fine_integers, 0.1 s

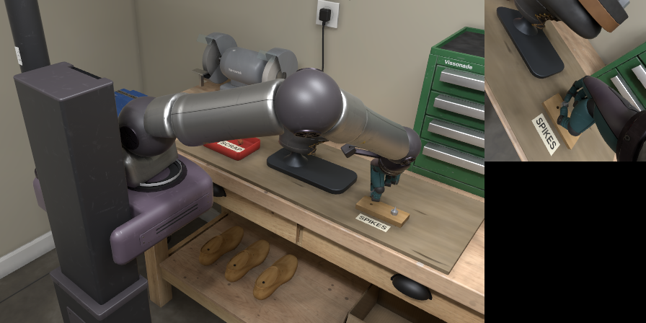R 498 -297 50, -1 1 -100, 86 50 0, 4, tips 18 33 106, 18 59 108, 7 45 63, -10 42 57, -22 41 51. Base. Camera -453 -669 727, 66 55 -51, 65 -76 1
49837,-29737,5035,-15604,-27161,-34,378,1826,3307,10612,1831,5910,10791,659,4459,6274,-1028,4180,5665,-2167,4111,5122,0,0,0

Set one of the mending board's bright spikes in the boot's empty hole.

47952,-29346,9041,-14437,-27880,-17,0,1813,3905,10280,2018,5016,10380,660,4445,6262,-1055,4181,5670,-2114,4091,5123,1,-1,0
